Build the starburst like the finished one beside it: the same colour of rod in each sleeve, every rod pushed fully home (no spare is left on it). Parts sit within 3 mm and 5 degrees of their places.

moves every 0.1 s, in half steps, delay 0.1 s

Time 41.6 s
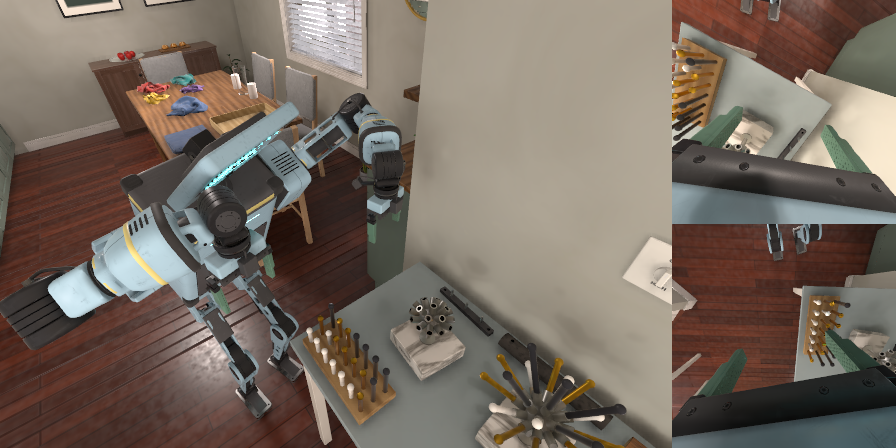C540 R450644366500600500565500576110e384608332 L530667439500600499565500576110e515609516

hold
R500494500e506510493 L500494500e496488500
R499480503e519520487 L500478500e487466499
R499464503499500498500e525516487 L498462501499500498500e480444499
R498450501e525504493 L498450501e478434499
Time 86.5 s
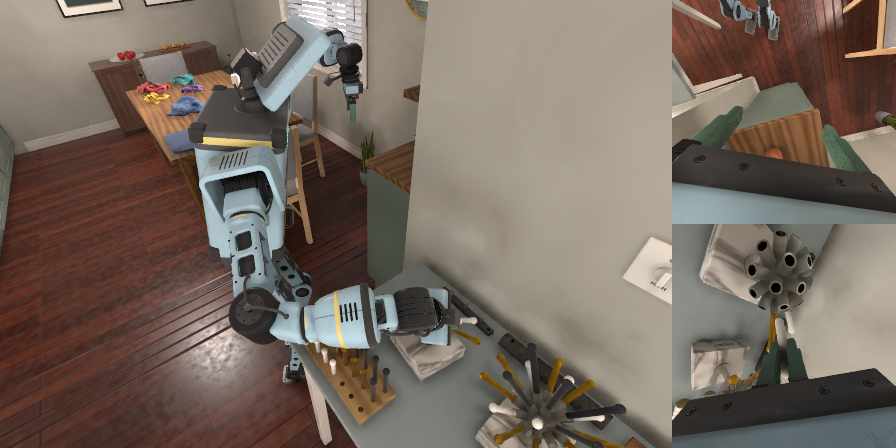C540 R564678367553576538513449585010e458646354 L511635573501600500492500600110e451575622

R502508510
R500504504501498502500
hold
hold
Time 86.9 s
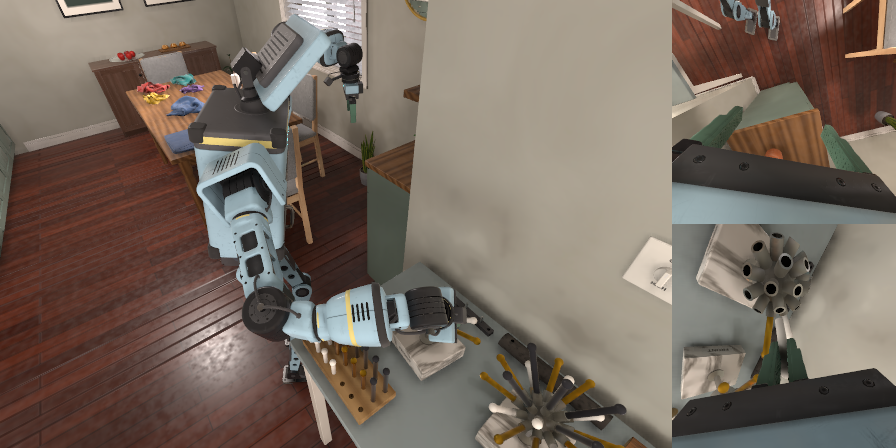C540 R565679370548578540511449585010e463648355 L511634573501600500492500600110e451575622

hold
hold
R501504508
R500510513499500498500
R500512513
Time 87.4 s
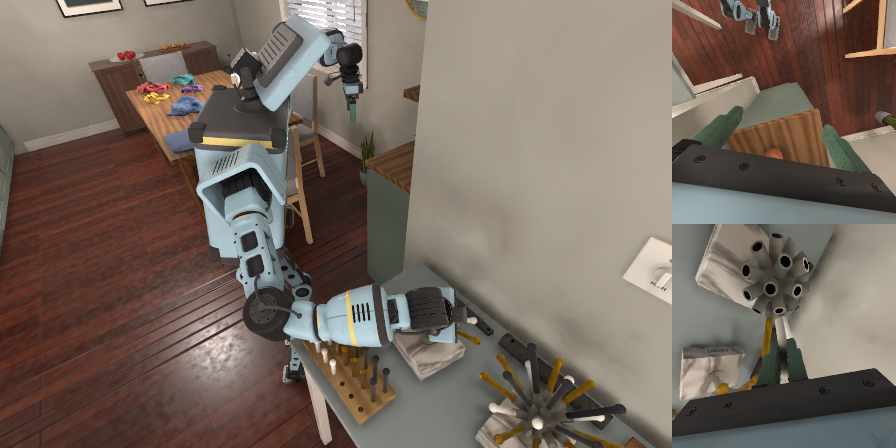C540 R565679370548578541511449585010e463648356 L511634573501600500492500600110e451575622

R496510508
R496510506
R496510506
R496510508
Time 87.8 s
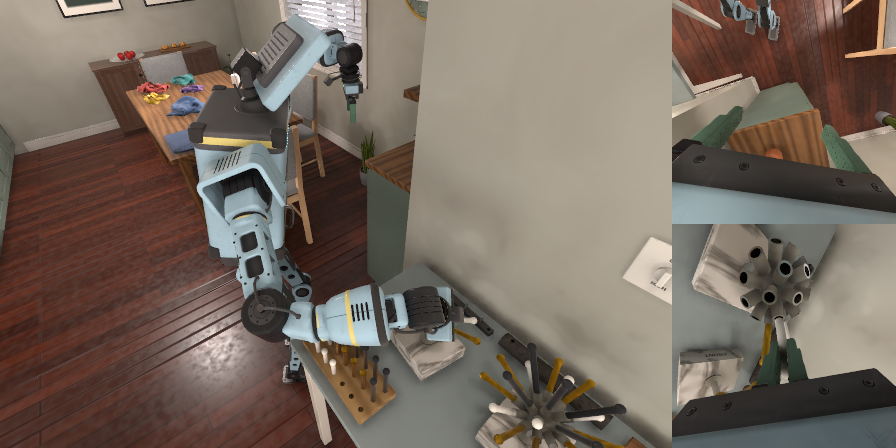C540 R565682372548578540510449585010e462649355 L511634573501600500492500600110e451575622

R496510508
hold
hold
hold
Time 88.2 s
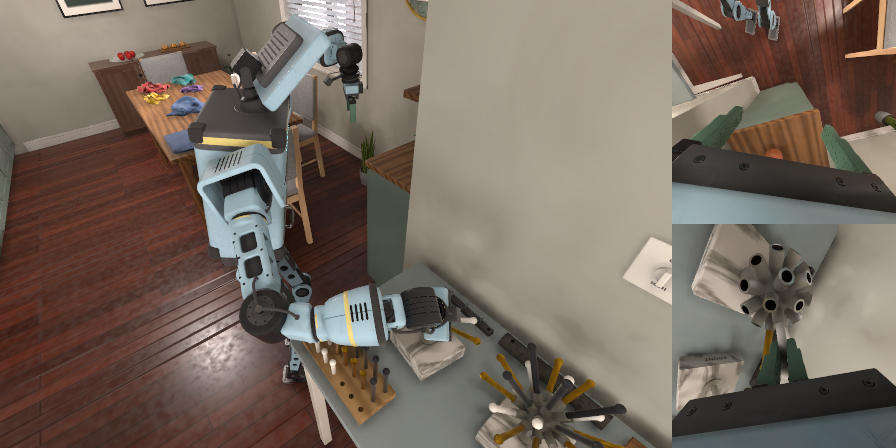C540 R564684374548578541510449585010e461650355 L511634573501600500492500600110e451575622

hold
R500508504
R495516510
R495518510
R496514508
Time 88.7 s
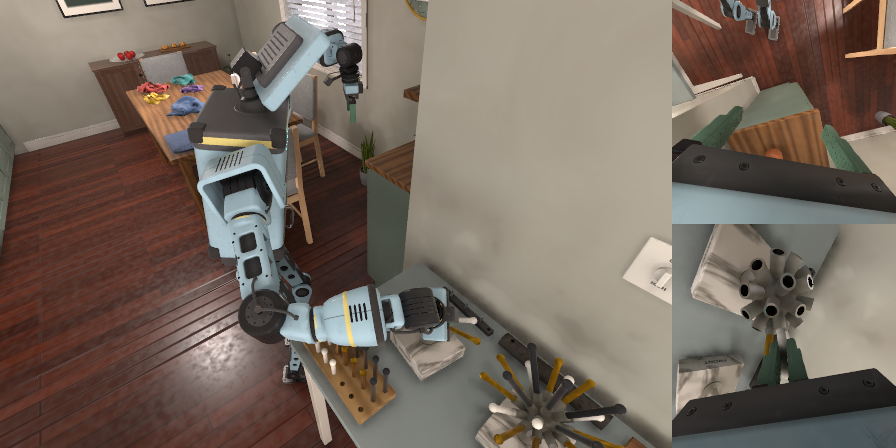C540 R563686375548578541510449585010e460650355 L511634573501600500492500600110e451575622

R498512507
R500508504
hold
hold
R500508504499500503514
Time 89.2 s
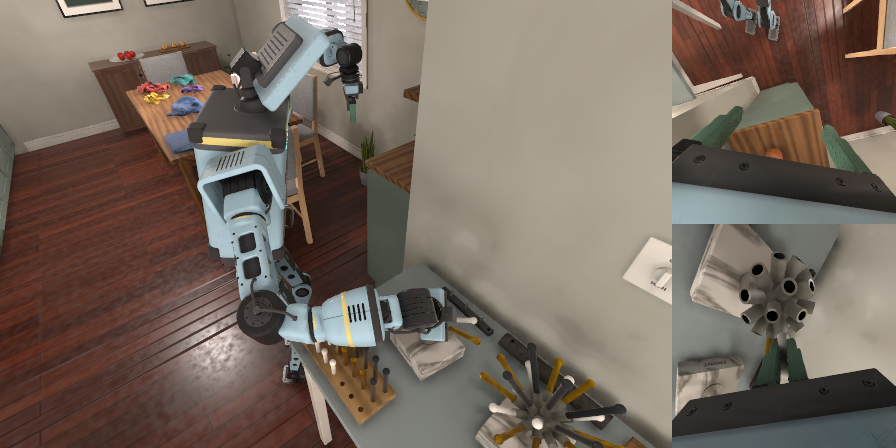C540 R563687376549577540510449585010e459650355 L511634573501600500492500600110e451574622

hold
hold
hold
R493490494
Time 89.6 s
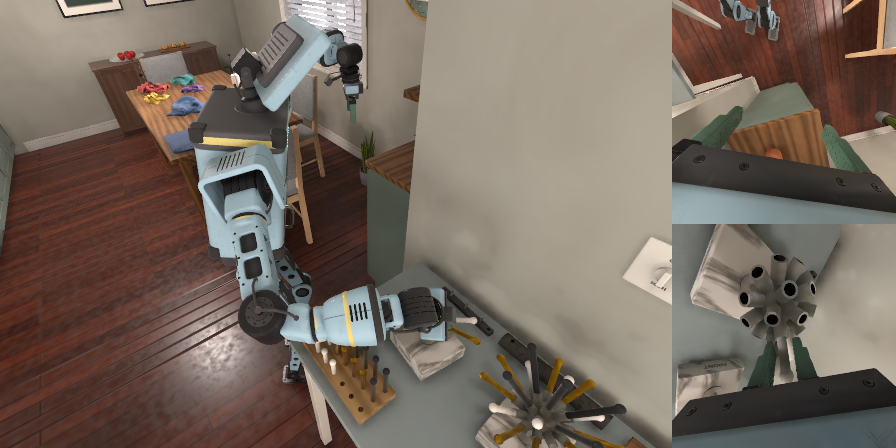C540 R563688376548578540511450586024e460651355 L511635573501600500492500600110e451575622

R484476485
R475464477499502498500
R469458473
R467472480496504495500e459482487
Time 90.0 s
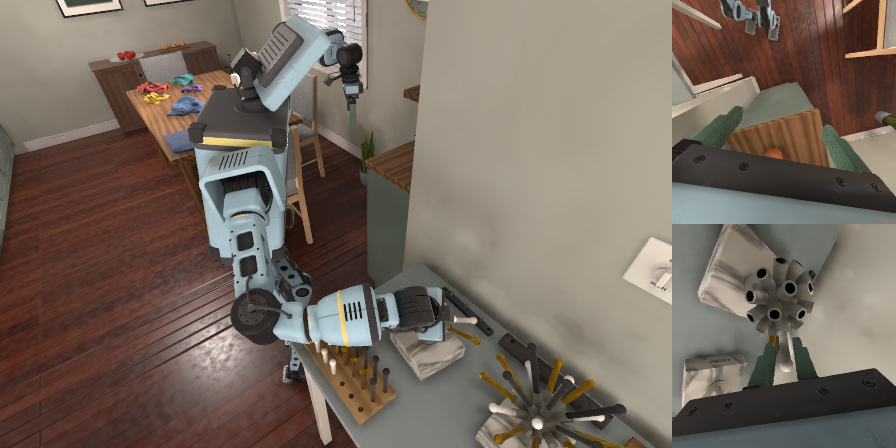C540 R559682373549578539511450586024e454643352 L511634573501600500492500600110e451575622

R467498486490508489500e449526500
R462522489486508484500
R448528487481506477500
R433538486478504474500
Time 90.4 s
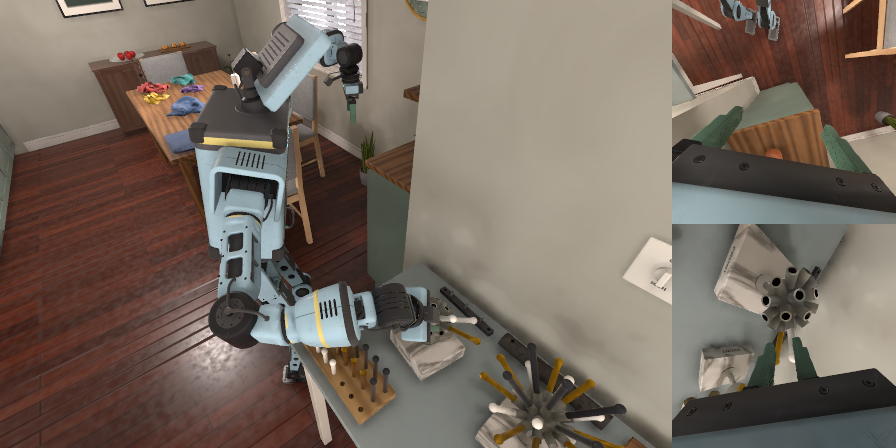C540 R551682370558575531510456589024e440655354 L511634573501600500492500600110e451575622

R422532484479496472500
R415528482479488472500
R411526479481484471500
R408526476483480472500
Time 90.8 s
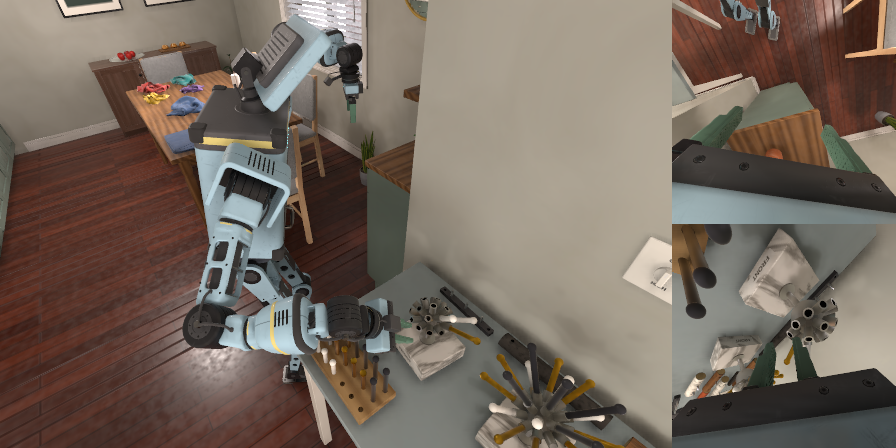C540 R536688367571567523499468595024e422667363 L511634573501600500492500600110e451575622

R407528472487476475500
R404532469487474475500
R407534468489474476500
R407540468491472476500
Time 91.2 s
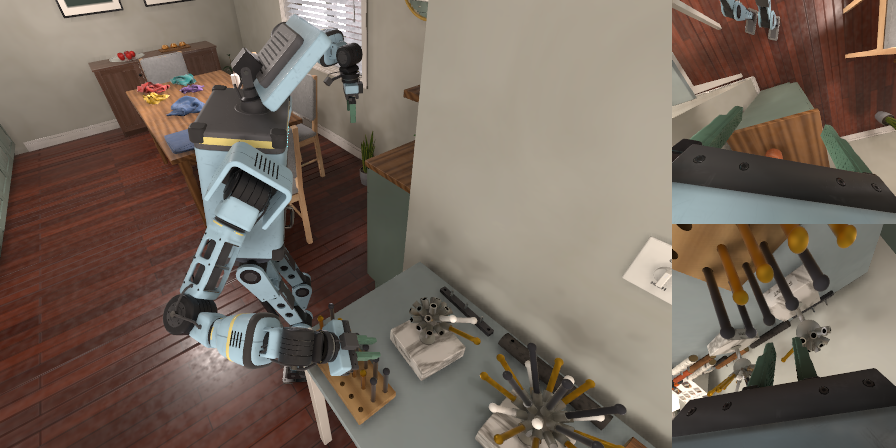C540 R515694361579554529478481596024e403675378 L511634573501600500492500600110e451575622

R412546469493472475500
R421552470494472477500
R434556477494472479500
R457556488496476482500
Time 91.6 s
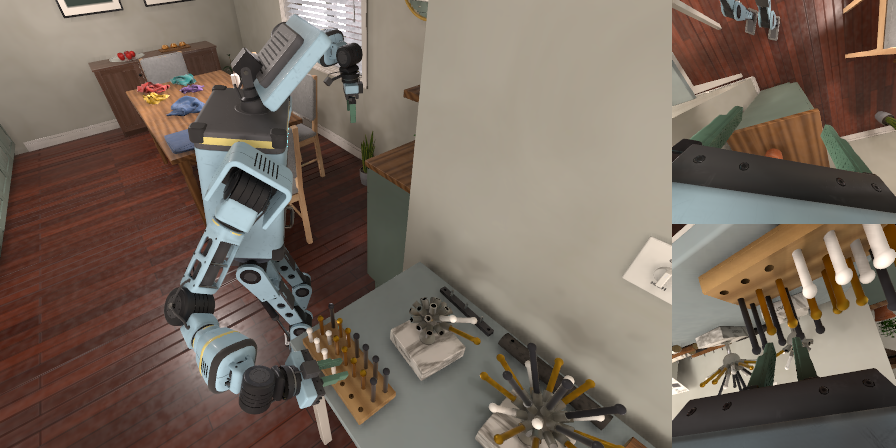C540 R495704353580542543456492589024e399681387 L511634573501600500492500600110e451575622

R484556502497480486500
R504546511498486490500
R514530514498492494500
R512516510497496499500
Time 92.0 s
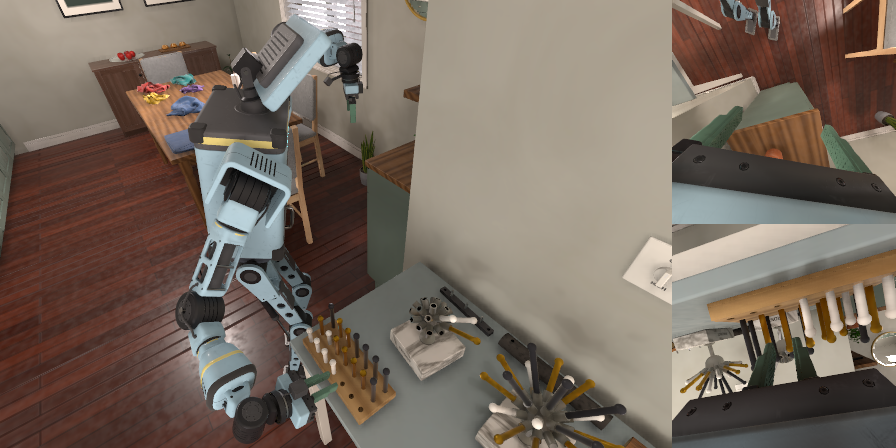C540 R490716353577533554443499582024e405684386 L511634573501600500492500600110e451575622

R506506504500498500500
hold
hold
hold
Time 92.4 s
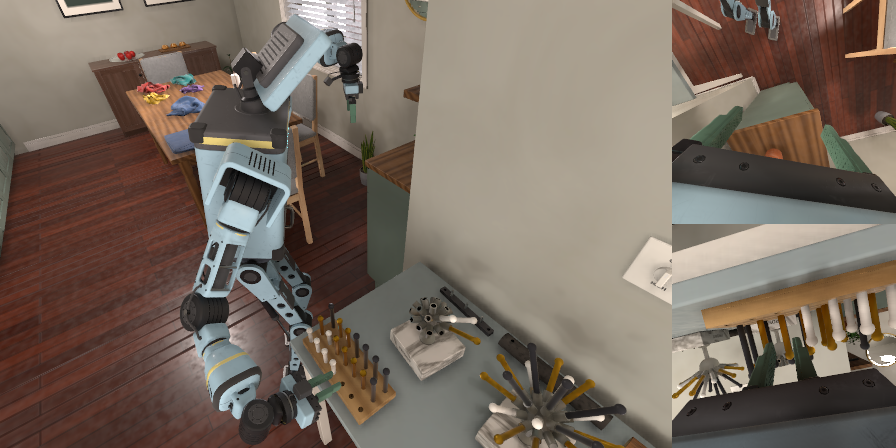C540 R492718354576532556441500581024e407685386 L511634573501600500492500600110e451575622

hold
R514506510498500501500
R529510521
R538514529
R541516530
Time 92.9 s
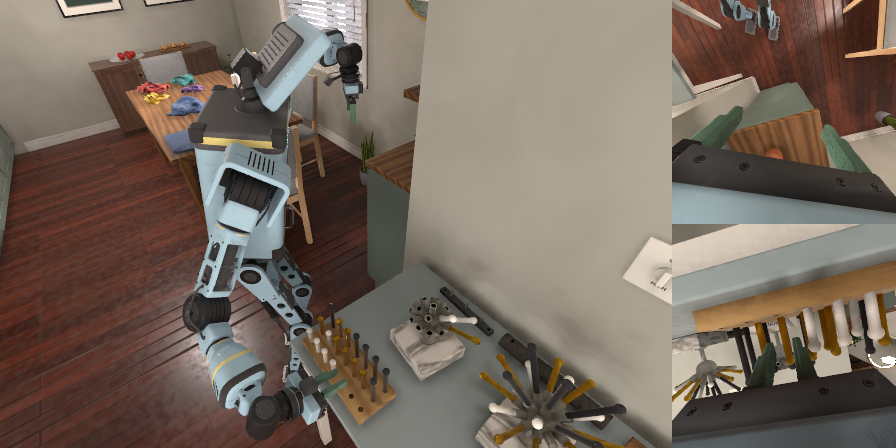C540 R496719357576533556441500581024e408686387 L511634573501600500492500600110e451575622

R541516530
R535514526
R526512518
R515508512e503500497
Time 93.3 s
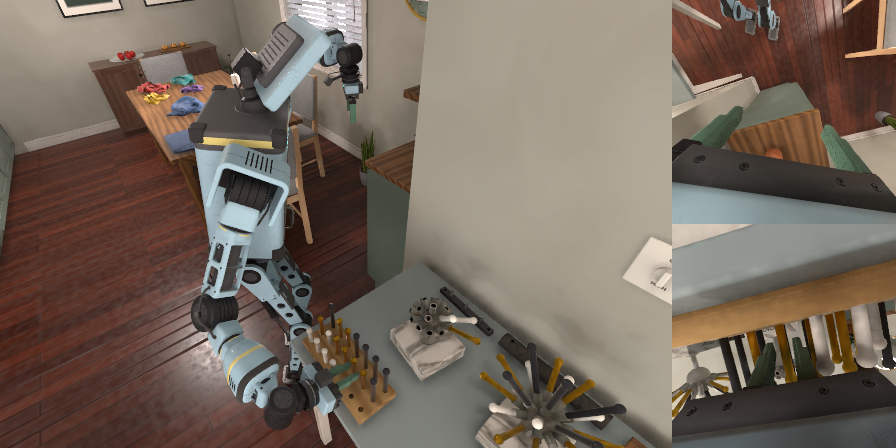C540 R504722363576533556441500581024e411690389 L511634573501600500492500600110e451575622

Re499498496
R503500501
hold
R500500500498500501476
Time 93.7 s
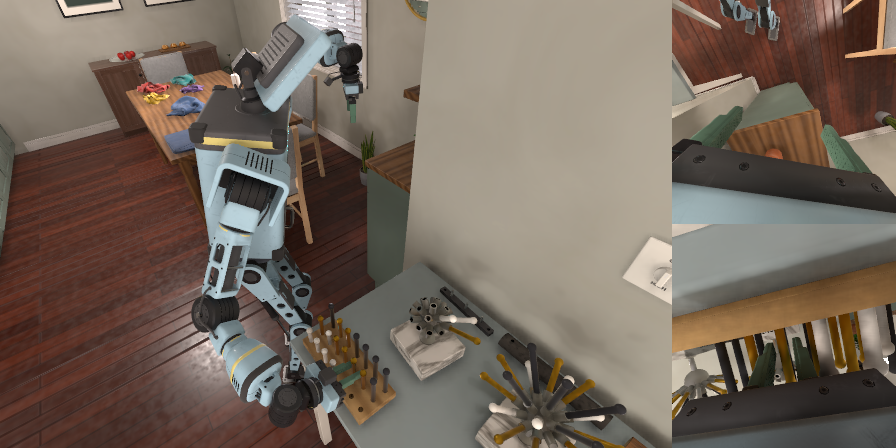C540 R506723364576533556441500581024e412690389 L511634573501600500492500600110e451575622

hold
hold
hold
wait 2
R500480500
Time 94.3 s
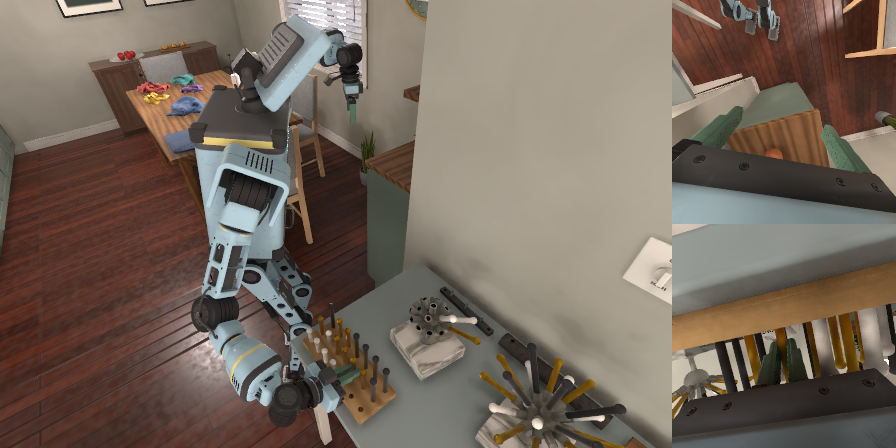C540 R506723364576534555441501581010e412690389 L511634573501600500492500600110e451575622

R500460500
R500450500
R500444500
R500428500
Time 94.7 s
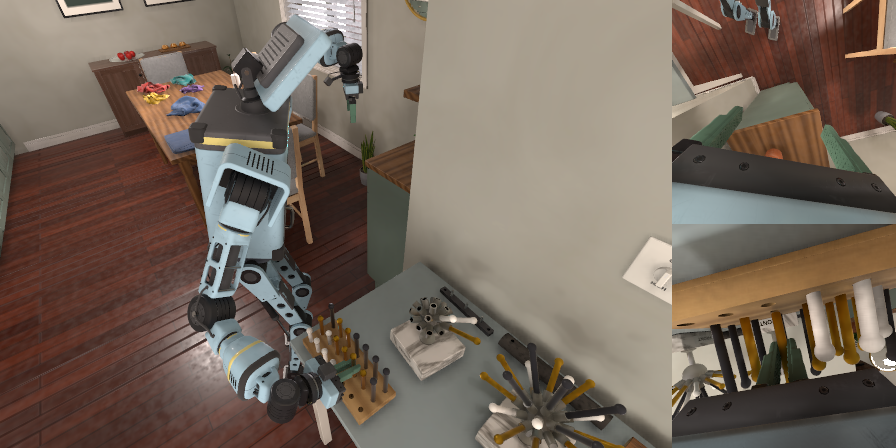C540 R506716364576534555441501581010e409688389 L511634573501600500492500600110e451575622

R502412499501500497500
R504400500499502496500
R507392502496504495500
R511390502493508492500e486478484
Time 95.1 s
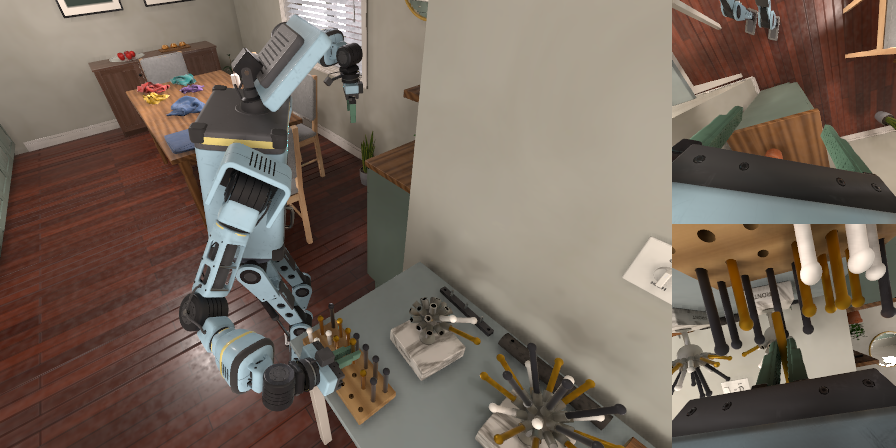C540 R506698364577533554442502581010e406684386 L511634573501600500492500600110e451575622

R518390504490510491500e491480482
R528394507488514490500e498482482
R538396510485518488500
R552408515481522488500
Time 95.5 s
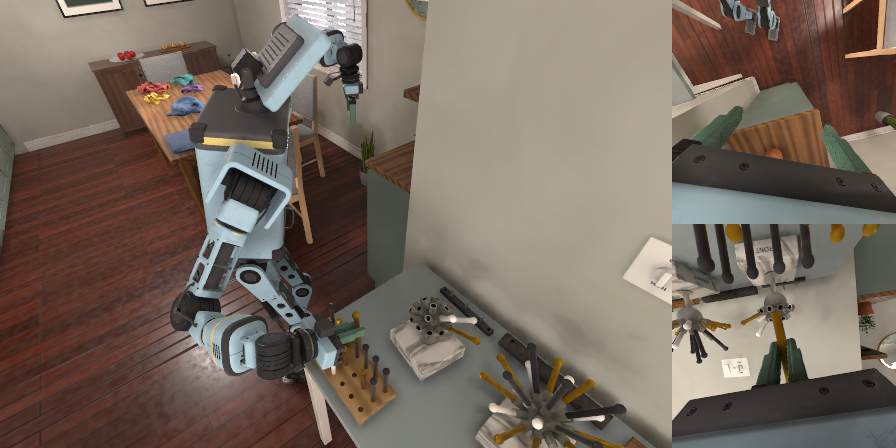C540 R511671366584532544450513586010e404679381 L511634573501600500492500600110e450575622

R566426523479526491500
R577448529478528493500
R583470535478530498500e534470453
R582492538480528503500
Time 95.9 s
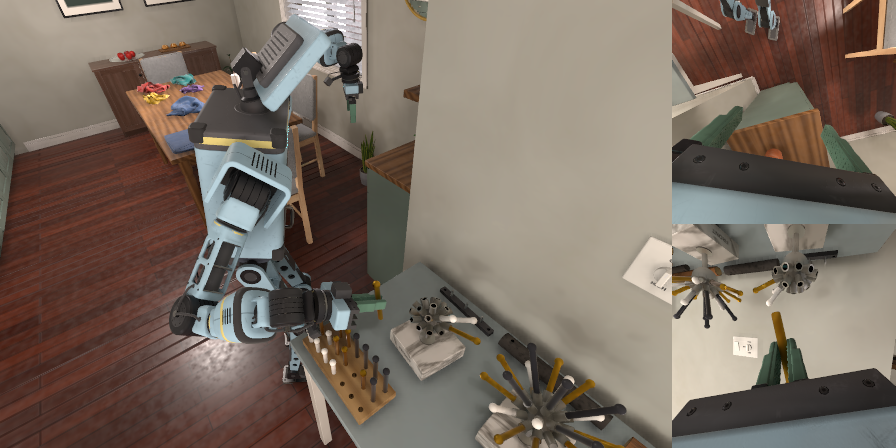C540 R524657371592532524466528590010e407676375 L511634573501600500492500600110e451575622

R581508541481526507500
R581518541483524511500
R579530541484522514500
R572534540485520516500
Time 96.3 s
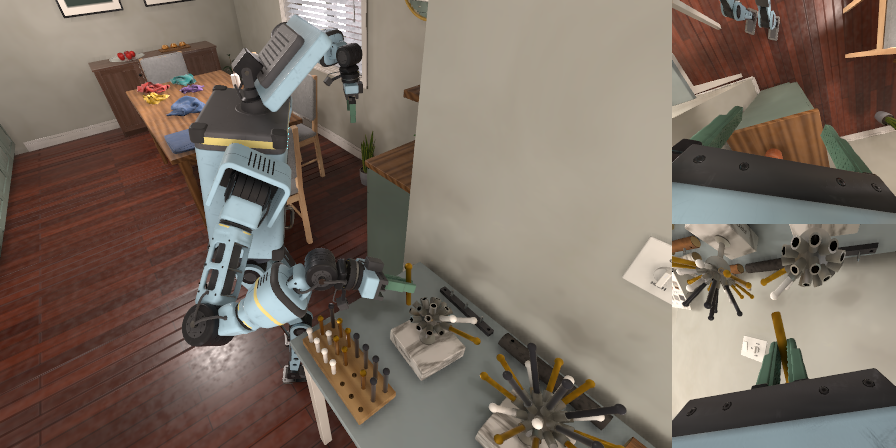C540 R542658379593538501482540590010e423672366 L511634573501600500492500600110e451575622

R563534537485518518500
R557532534487516517500e604476487
R552534532487514517500e601486501
R550538531486512520500e597514526
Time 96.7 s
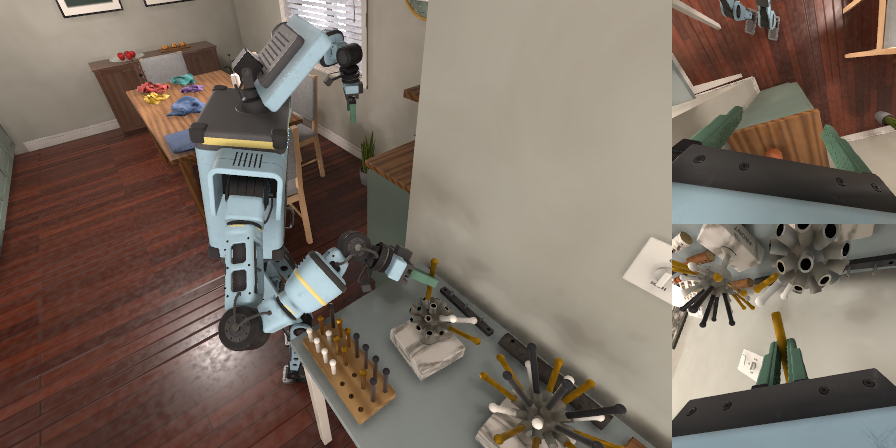C540 R556665387586548483490549587010e447668361 L511634573501600500492500600110e451575622

R548542533487510522500e598540551
R551542541487510524500e600538563
R554550544485512529500e602526569
R554548542481510530500e597514573
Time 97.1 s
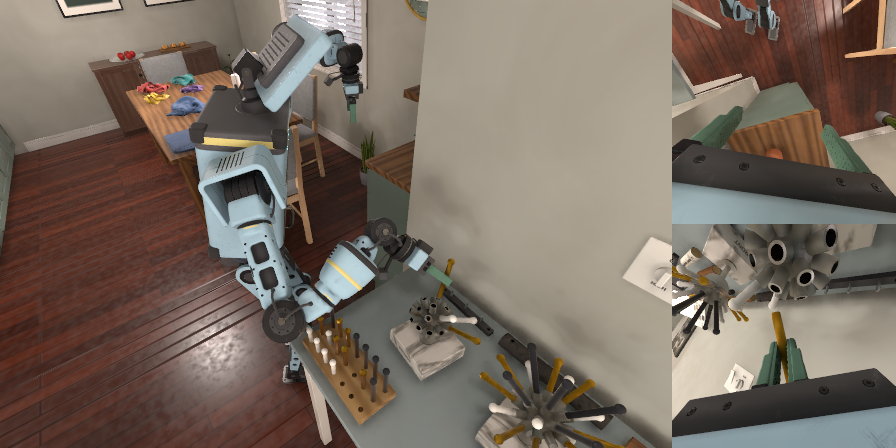C540 R567674394575559470489556582010e468673370 L511635573501600500492500600110e451575622

R546550538482508532500
R535548532482506532500
R527546526482506532500
R514538516485504529500
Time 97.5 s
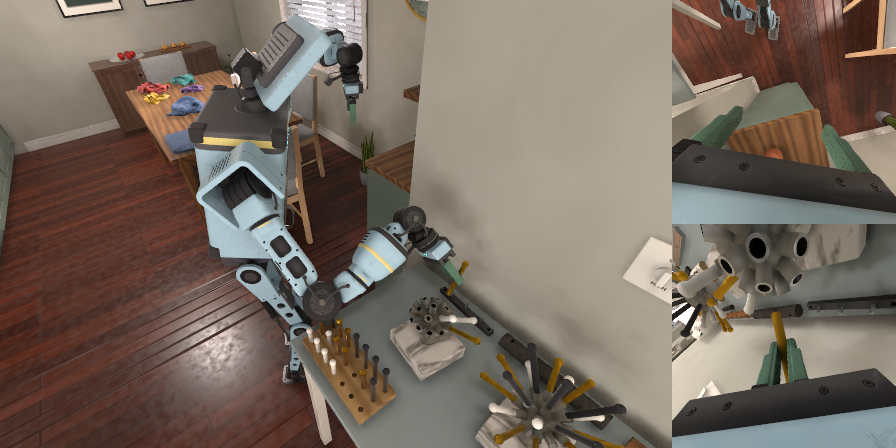C540 R577685402557569456480563575010e487675386 L511635573501600500492500600110e451575622

R503530508487504524500
R495522498491502516500
R492514495493500511500
R493506494496500508500
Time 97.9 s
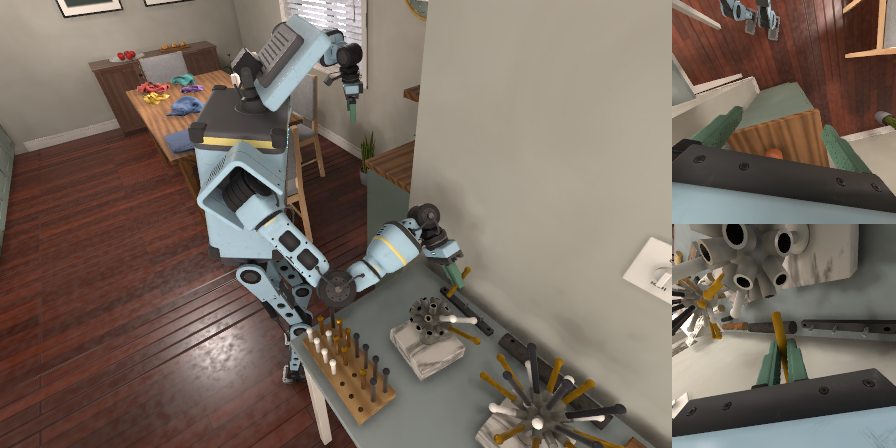C540 R579692404542574447471566569010e494674392 L511634573501600500492500600110e451575622

hold
hold
hold
hold
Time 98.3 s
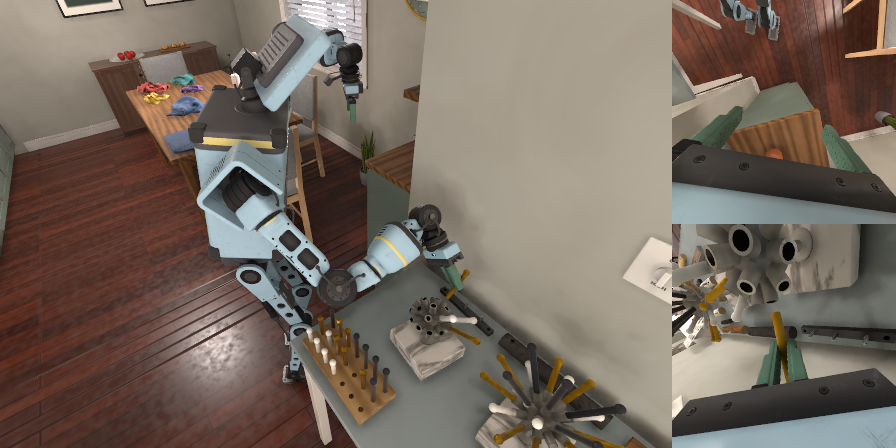C540 R578693403540574446468566568010e494673393 L511634573501600500492500600110e451575622

R496502495
R494504489499502503500
R491504488
R492504490
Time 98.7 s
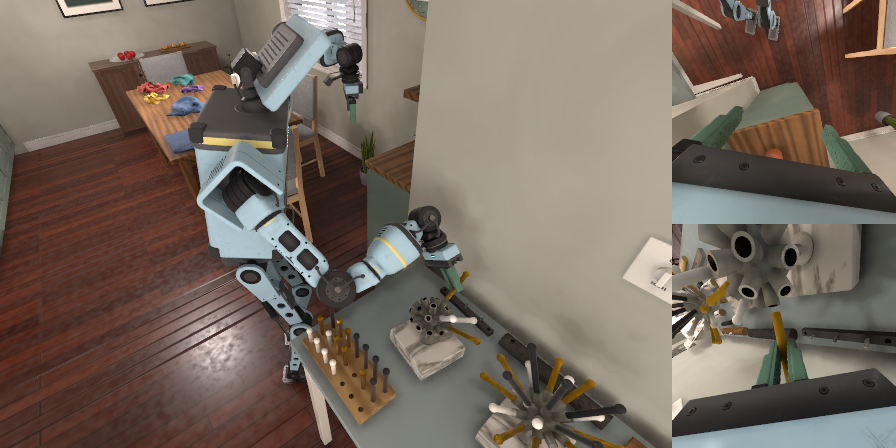C540 R577694401539574445468566568010e493674392 L511634573501600500492500600110e451575622

R490504491
R490504491
R491504493
R493504492
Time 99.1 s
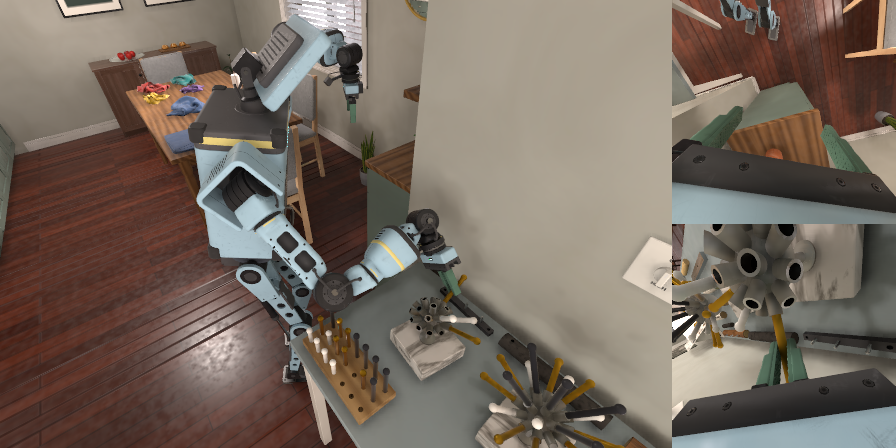C540 R575694400539574445468566568010e492674390 L511634573501600500492500600110e451575622

R496502495
hold
hold
R493502494
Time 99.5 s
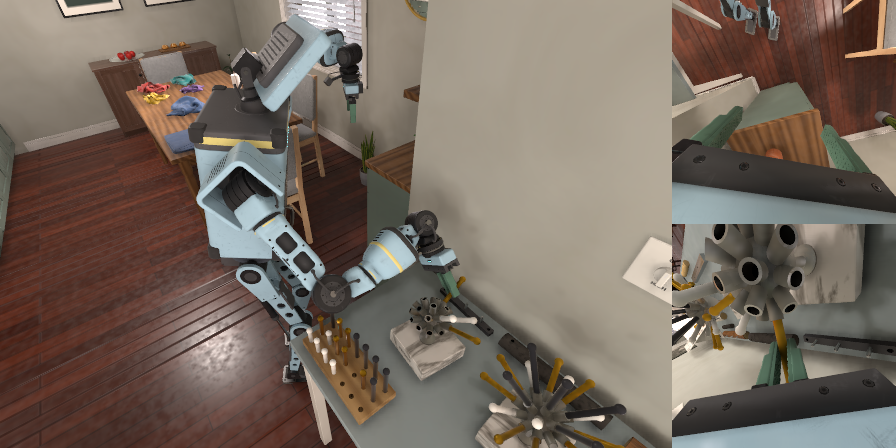C540 R574695399539574445468566568010e491674389 L511634573501600500492500600110e451575622

R487504488
R484506487
R487506488
R490504491
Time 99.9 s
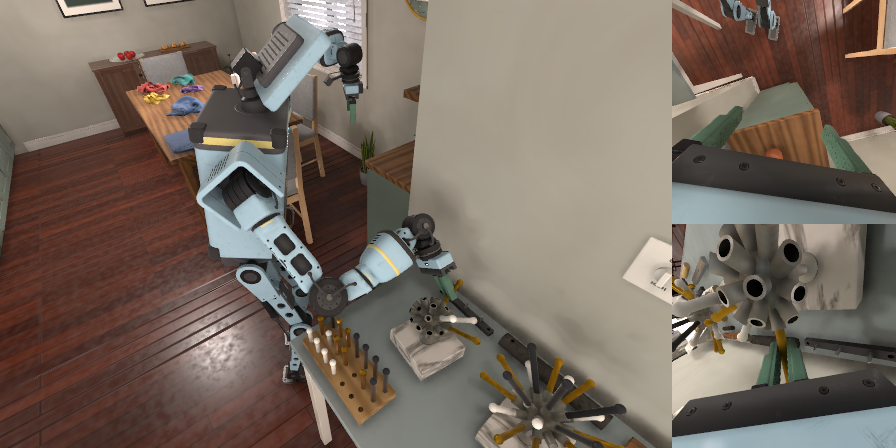C540 R572696397539574446468566568010e488675386 L511634573501600500492500600110e451575622

hold
hold
hold
R493504494499502503514
hold
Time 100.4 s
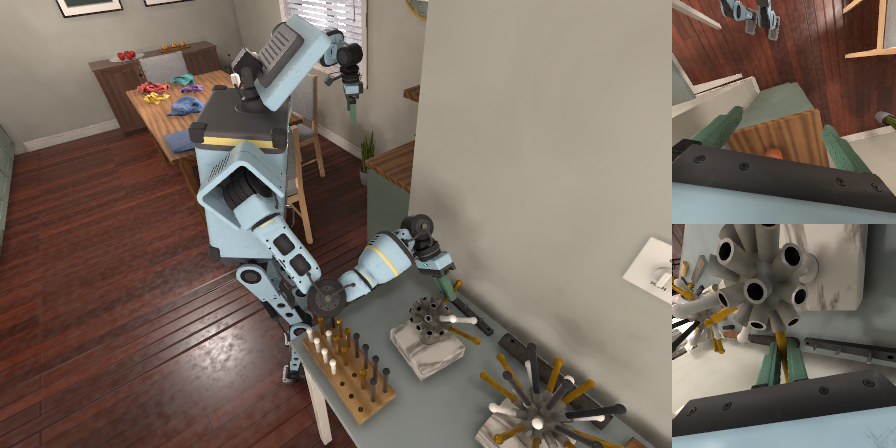C540 R572696397540574446468566568010e487675386 L511635573501600500492500600110e451575622

hold
hold
R501496502
R494484513
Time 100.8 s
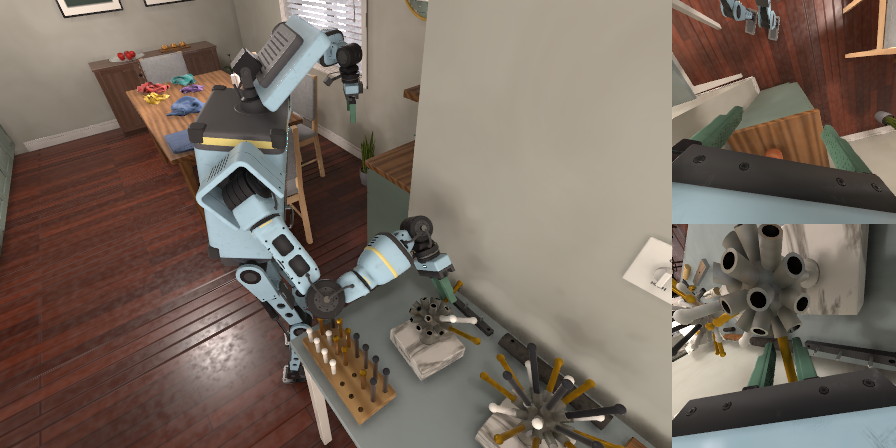C540 R570696396539574445468566568024e487675386 L511634573501600500492500600110e451575622

R483470523
R474462527504498494500
R467460521509496488500
R456468501513494483500
